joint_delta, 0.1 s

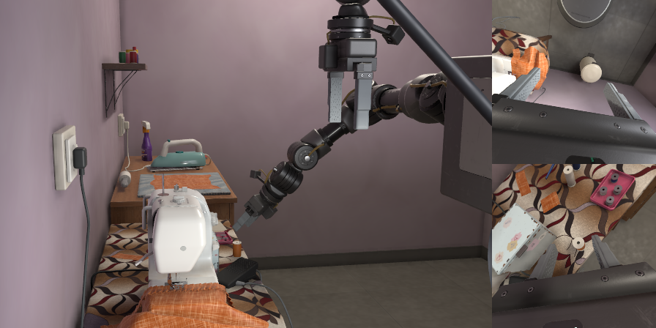R joints 31 89 -71 88 -14 -22 -58, 434 -757 847, 54 -39 -75, -63 -77 -5, 60. L joints 153 -3 -118 105 -38 52 -152, 387 -21 1224, 0 0 -100, 0 100 0, 110. Torso joints 755. Camera 689 804 1293, -16 -97 -16, -99 17 0

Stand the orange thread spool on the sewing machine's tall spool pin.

R501484502483510476466500 L500501500501500500501500
